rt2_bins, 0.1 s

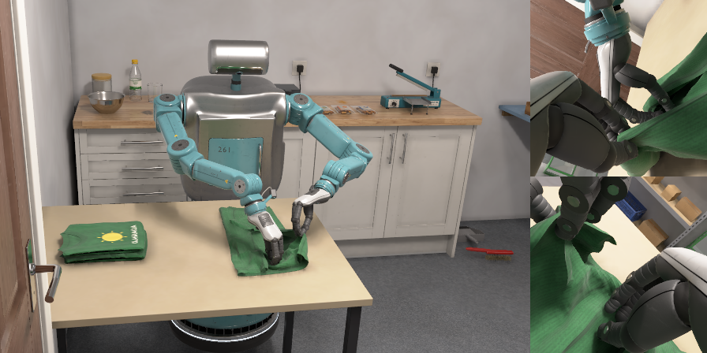R 709 19 20, -4 12 -99, 96 29 0, 12, tips 15 34 125, 21 61 126, 4 60 125. L 681 105 84, 43 -20 -88, -41 83 -39, 2, tips 15 -39 124, 21 -55 125, 4 -56 125. Base. Camera 2232 -377 856, -91 22 -35, 21 98 5

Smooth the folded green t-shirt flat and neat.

0 128 128 127 128 128 128 222 128 128 128 128 128 128 128 128 128 128 128 128 128 128 128 253 128 128 128 128 128 128 128 128 128 128 128 128
